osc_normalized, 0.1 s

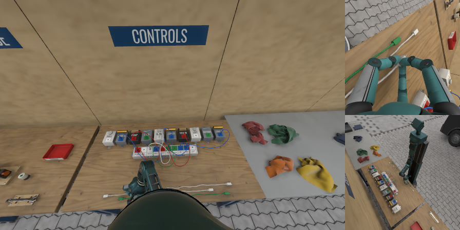R 315 230 55, 8 71 -70, 88 27 38, 6, tips 0 -14 151, 4 2 147, -14 8 152. Base. Camera 108 -14 876, 69 -11 -71, -16 -99 0

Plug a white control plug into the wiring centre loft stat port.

[0.000, 0.000, 0.000, 0.000, 0.000, 0.000, 1.00, 0.000, 0.000, 0.000, 0.000, 0.000, 0.000, 0.000, 0.000, 0.000, 0.000, 0.000, 0.000]
